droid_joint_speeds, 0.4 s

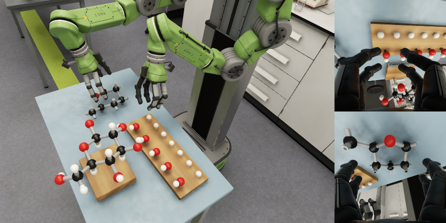R joints -6 8 70 16 138 142 -101, 510 -94 107, -29 19 -94, -57 -82 0, 126, tips 18 -71 147, 18 70 147, -18 70 147, -18 -70 147. L joints -29 -19 41 103 97 151 48, 429 98 124, 29 21 -93, -6 98 20, 37, tips 18 28 146, 18 -25 146, -18 -25 146, -18 25 146. Torso joints 733. Base. Camera 781 573 716, -47 -50 -73, -78 62 8

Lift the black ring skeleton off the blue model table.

[0.00, 0.01, -0.02, 0.00, 0.00, -0.01, 0.00, 0.00, 0.000, 0.000, 0.000, 0.000, 0.000, 0.000, 0.000, 0.000, 0.000, 0.000, 0.000, 0.000, -0.08, 0.23, -0.56, 0.30, 0.07, -0.24, 1.44, 0.69, 0.000, 0.000, 0.000, 0.000, 0.000, 0.000, 0.000, 0.000, 0.000, 0.000, 0.000, 0.000, 0.000, 0.000, 0.000, 0.000]
